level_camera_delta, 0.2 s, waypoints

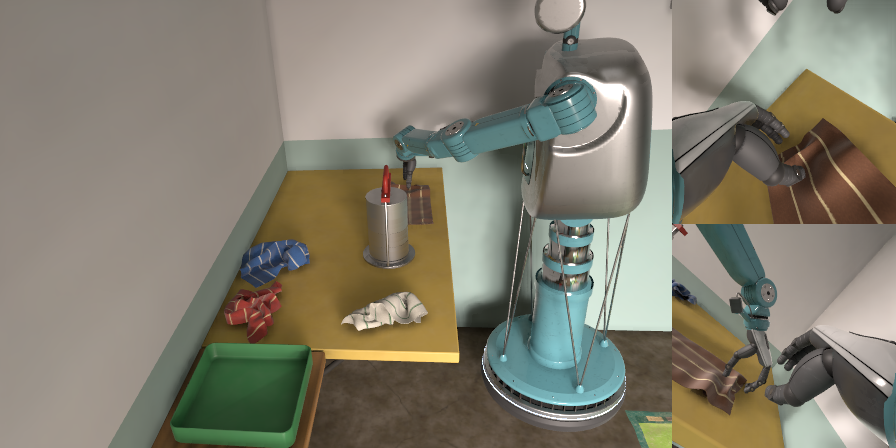R 322 725 1785, -66 75 9, -74 -67 9, 37, tips 15 21 124, 21 73 125, 4 73 125. L 189 833 1781, -5 100 2, -9 1 -100, 50, tips 15 -14 124, 21 -79 125, 4 -79 125. Base. Camera 865, -4 48 87, 100 8 0

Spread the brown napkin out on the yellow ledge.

R500500500500500500501t499500500i500500500m500500500 L500512504501500499501t500499500i500500500m500500500
